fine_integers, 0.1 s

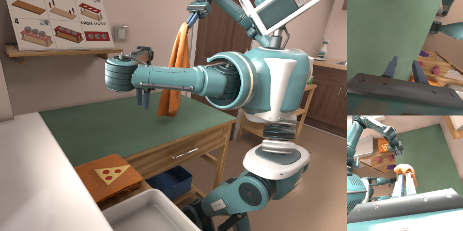R 469 5 495, -3 64 -77, 100 5 0, 7. L 399 299 171, 0 2 -100, -100 -4 0, 40. Base. Camera -373 796 516, 69 -61 -39, -64 -77 7
46862,472,49469,-17687,-18513,-6440,705,39929,29941,17056,-22537,21748,200,3958,0,0,0

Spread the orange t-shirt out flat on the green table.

46869,824,49665,-17683,-18504,-6465,738,39922,29939,17082,-22540,21748,195,3958,0,3,1
